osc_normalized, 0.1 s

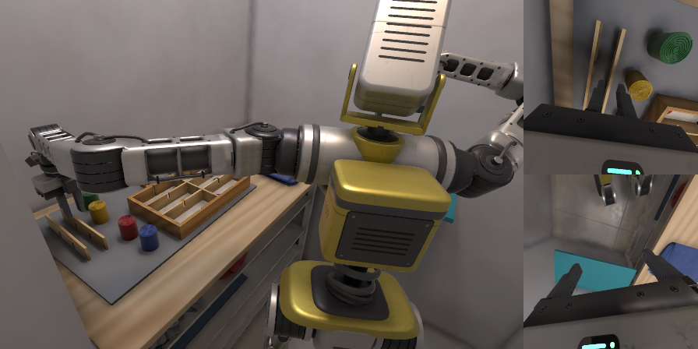R 308 -147 302, 0 0 -100, 0 100 0, 110. L 59 718 85, 0 0 -100, 90 -44 0, 22. Base. Camera -481 190 582, 86 5 -51, 10 -99 7

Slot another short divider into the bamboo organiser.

[0.000, 0.000, 0.000, 0.000, 0.000, 0.000, -1.00, 0.000, 0.000, -0.035, 0.000, 0.000, 0.000, 0.60, 0.000, 0.000, 0.000]
